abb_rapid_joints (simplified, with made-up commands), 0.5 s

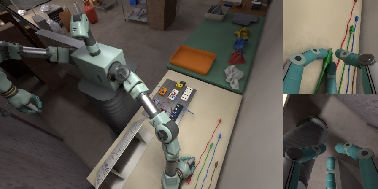R joints 126 30 -104 105 -93 106 -53, 436 -120 401, 0 0 -100, 0 -100 0, 23, tips 0 -19 146, 17 9 147, -17 10 147. L joints 59 65 -114 52 -135 109 117, 172 719 17, -78 34 -52, -48 20 85, 20, tips 0 19 147, 16 -7 146, -16 -7 146. Torso joints 439. Base. Camera 408 598 947, -47 -37 -80, -51 85 -10
T_ROB_R: MoveAbsJ [126.2,30.0,-103.9,104.5,-92.6,106.2,-53.4], v10, fine, tool0;
T_ROB_R: g_MoveTo 22.6;
T_ROB_R: Set_thumb [0.0,-18.9,146.3];
T_ROB_R: Set_index [16.9,9.4,146.6];
T_ROB_R: Set_middle [-16.9,10.0,146.8];
T_ROB_L: MoveAbsJ [58.7,65.4,-114.5,52.0,-135.2,108.7,116.8], v10, fine, tool0;
T_ROB_L: g_MoveTo 19.9;
T_ROB_L: Set_thumb [0.0,18.9,147.0];
T_ROB_L: Set_index [15.9,-6.5,146.1];
T_ROB_L: Set_middle [-16.4,-6.8,146.1];
Set_torso [439.3];
Set_base [0.0,0.0,0.0];

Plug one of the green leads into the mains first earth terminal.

T_ROB_R: MoveAbsJ [126.2,30.2,-103.9,104.6,-92.6,106.2,-53.5], v10, fine, tool0;
T_ROB_R: g_MoveTo 22.7;
T_ROB_R: Set_thumb [0.0,-19.0,146.3];
T_ROB_R: Set_index [17.0,9.4,146.5];
T_ROB_R: Set_middle [-16.6,9.8,146.7];
T_ROB_L: MoveAbsJ [58.6,65.3,-114.6,52.1,-135.2,108.7,116.9], v10, fine, tool0;
T_ROB_L: g_MoveTo 0.0;
T_ROB_L: Set_thumb [0.0,14.9,147.0];
T_ROB_L: Set_index [-0.2,-1.5,138.6];
T_ROB_L: Set_middle [-1.4,-2.6,139.3];
Set_base [-0.2,0.0,0.0];
